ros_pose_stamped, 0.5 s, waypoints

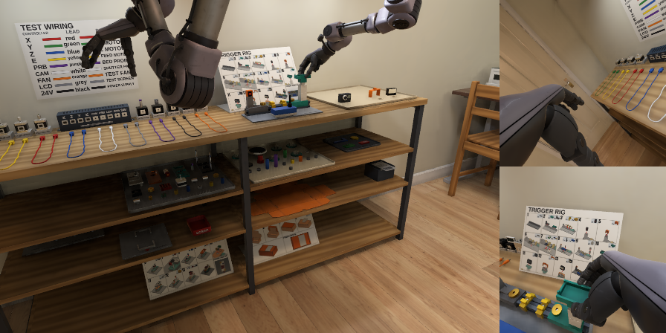R 484 -544 1009, 22 48 -85, 92 -40 1, 31, tips 15 24 124, 22 69 125, 5 69 125, -12 43 55, -28 40 51. L 472 334 1141, 12 23 -97, -62 -74 -25, 96, tips 15 12 123, 26 -105 124, 5 -106 125, -16 -106 122, -40 -102 103. Base. Camera -479 715 1236, 67 -62 -39, -69 -72 -5
right_pose: {position: {x: 0.4845, y: -0.5438, z: 1.0095}, orientation: {x: -0.803, y: -0.529, z: -0.232, w: 0.148}}
right_gripper: {position: 0.0308}
right_thumb: {thumb_x: 0.0147, thumb_y: 0.0237, thumb_z: 0.1238}
right_index: {index_x: 0.0225, index_y: 0.0695, index_z: 0.1254}
right_middle: {middle_x: 0.0050, middle_y: 0.0695, middle_z: 0.1253}
right_ring: {ring_x: -0.0118, ring_y: 0.0432, ring_z: 0.0554}
right_little: {little_x: -0.0278, little_y: 0.0402, little_z: 0.0506}
left_pose: {position: {x: 0.4722, y: 0.3341, z: 1.1406}, orientation: {x: -0.933, y: 0.336, z: -0.017, w: 0.128}}
left_gripper: {position: 0.0960}
left_thumb: {thumb_x: 0.0150, thumb_y: 0.0120, thumb_z: 0.1231}
left_index: {index_x: 0.0259, index_y: -0.1054, index_z: 0.1244}
left_middle: {middle_x: 0.0050, middle_y: -0.1062, middle_z: 0.1253}
left_ring: {ring_x: -0.0161, ring_y: -0.1063, ring_z: 0.1217}
left_little: {little_x: -0.0397, little_y: -0.1020, little_z: 0.1032}
base: {forward: 0.0000, left: 0.0000, turn_left: 0.000}

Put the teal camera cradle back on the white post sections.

right_pose: {position: {x: 0.4844, y: -0.5438, z: 0.9987}, orientation: {x: -0.803, y: -0.529, z: -0.232, w: 0.148}}
right_gripper: {position: 0.0161}
right_thumb: {thumb_x: 0.0179, thumb_y: 0.0533, thumb_z: 0.1139}
right_index: {index_x: 0.0215, index_y: 0.0537, index_z: 0.1202}
right_middle: {middle_x: 0.0050, middle_y: 0.0542, middle_z: 0.1200}
right_ring: {ring_x: -0.0117, ring_y: 0.0432, ring_z: 0.0554}
right_little: {little_x: -0.0275, little_y: 0.0403, little_z: 0.0506}
left_pose: {position: {x: 0.4722, y: 0.3341, z: 1.1407}, orientation: {x: -0.933, y: 0.336, z: -0.017, w: 0.128}}
base: {forward: 0.0000, left: -0.0001, turn_left: 0.000}
